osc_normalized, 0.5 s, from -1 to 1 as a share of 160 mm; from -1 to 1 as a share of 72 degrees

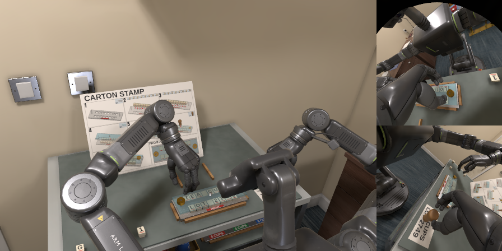R 403 -241 88, 0 2 -100, -2 100 2, 34, tips 15 22 125, 24 71 126, 6 71 126, -10 40 66, -22 39 60. L 448 83 119, -2 -1 -100, 90 43 -2, 33, tips 15 -23 124, 24 -71 126, 7 -71 126, -10 -41 65, -21 -39 59. Base. Camera -158 330 723, 78 -34 -52, -38 -93 4

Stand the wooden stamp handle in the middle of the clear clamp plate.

[-0.009, 0.010, -0.154, 0.000, 0.000, 0.000, 0.13, -0.001, -0.026, -0.002, 0.000, 0.025, 0.000, 0.000, 0.025, 0.000, 0.000, 0.000, 0.000, 0.000, 0.000, 0.000, 0.000, 0.000, 0.000, 0.000, 0.000, 0.000, 0.30, 0.000, 0.000, 0.000, 0.000, 0.000, 0.000, 0.000, 0.000, 0.000, 0.000, 0.000, 0.000, 0.000, 0.000, 0.000, 0.000, 0.000, 0.000]
